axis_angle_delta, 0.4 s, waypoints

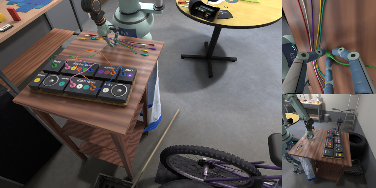R 337 17 889, -21 19 -96, 69 -67 -28, 20, tips 0 -18 146, 15 9 146, -15 9 146. Base. Camera 1146 456 1478, -60 -21 -77, -27 96 -5

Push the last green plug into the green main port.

position: -0.2 0.2 -0.2; rotation: -0.48 0.61 0.63 0.1; gripper: 1.5; thumb: 0.0 -0.1 0.1; index: -0.4 -0.2 0.1; middle: 0.4 -0.3 0.0
base: 0.0 0.0 0.0
